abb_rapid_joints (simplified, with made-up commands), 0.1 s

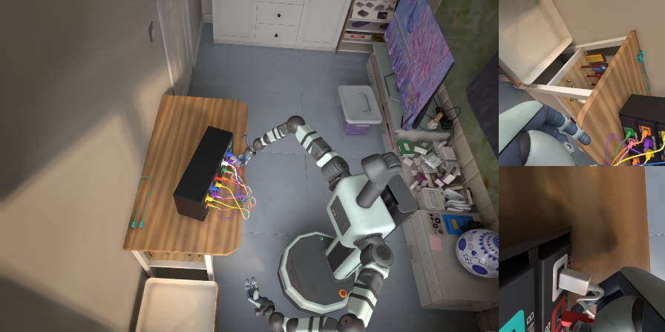R joints 118 69 -10 78 -27 -11 104, 476 -568 48, 97 20 -16, -14 -9 -99, 0, tips 5 35 102, 13 52 105, 6 38 53, -8 36 47. L joints 100 49 40 86 -22 -34 54, 556 134 187, -1 -98 18, -50 16 85, 15, tips 12 -20 105, 13 -59 106, 6 -37 62, -8 -34 55. Torso joints 713. Base. Camera 734 476 1658, -18 -52 -83, -97 25 5
T_ROB_R: MoveAbsJ [118.2,69.3,-10.1,77.6,-27.2,-11.2,104.4], v10, fine, tool0;
T_ROB_R: g_MoveTo 0.0;
T_ROB_R: Set_thumb [5.4,35.3,101.5];
T_ROB_R: Set_index [12.9,51.5,105.4];
T_ROB_R: Set_middle [5.8,37.8,52.6];
T_ROB_R: Set_ring [-8.2,35.8,47.1];
T_ROB_L: MoveAbsJ [100.2,48.7,40.0,86.4,-21.6,-34.4,54.3], v10, fine, tool0;
T_ROB_L: g_MoveTo 15.3;
T_ROB_L: Set_thumb [12.1,-19.9,104.8];
T_ROB_L: Set_index [13.1,-58.9,105.8];
T_ROB_L: Set_middle [5.7,-36.7,62.1];
T_ROB_L: Set_ring [-8.5,-33.7,55.4];
Set_torso [712.8];
Set_base [0.0,0.0,0.0];

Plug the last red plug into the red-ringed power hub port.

T_ROB_R: MoveAbsJ [116.7,68.9,-7.9,77.0,-27.6,-10.4,104.6], v100, fine, tool0;
T_ROB_R: Set_thumb [16.9,64.4,84.2];
T_ROB_R: Set_index [20.9,14.5,82.4];
T_ROB_R: Set_middle [5.7,37.8,52.6];
T_ROB_R: Set_ring [-8.2,36.1,47.7];
T_ROB_L: MoveAbsJ [100.0,48.6,40.0,86.1,-21.7,-34.5,54.3], v20, fine, tool0;
T_ROB_L: g_MoveTo 15.5;
T_ROB_L: Set_thumb [12.0,-20.0,104.8];
T_ROB_L: Set_middle [5.7,-36.8,62.7];
T_ROB_L: Set_ring [-8.5,-33.7,55.5];
